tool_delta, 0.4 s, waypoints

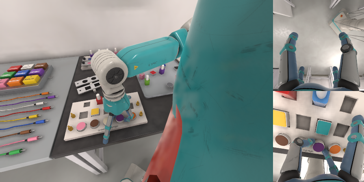R -63 351 212, 0 100 0, 94 0 -34, 30, tips 0 -21 122, 95 0 109, 0 23 122, -95 0 109. L -458 -150 -327, 0 100 0, 50 0 87, 126, tips 0 73 123, 73 0 123, 0 -73 123, -73 0 123. Base. Head -60 45. Camera 376, 0 71 71, 100 0 0

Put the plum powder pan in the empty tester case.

R500499501501500499517t500490501i501500500m500508501r501500501 L500499500500500500500 B500500500 E502500
